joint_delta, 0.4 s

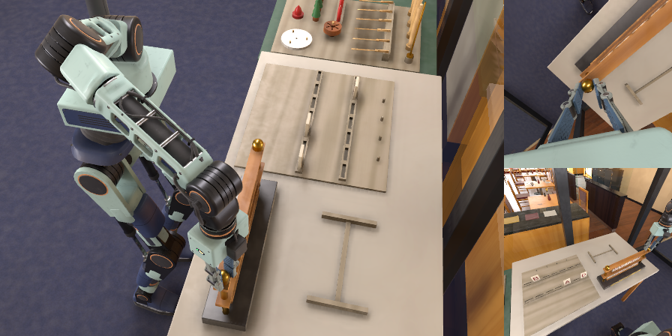R joints 81 53 53 75 -42 71 0, 403 -463 206, 1 0 -100, 45 89 0, 26. Torso joints 414. Base. Camera 565 -934 1145, -14 62 -77, 98 22 0

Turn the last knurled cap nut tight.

R453457396503586465970474 B500500500
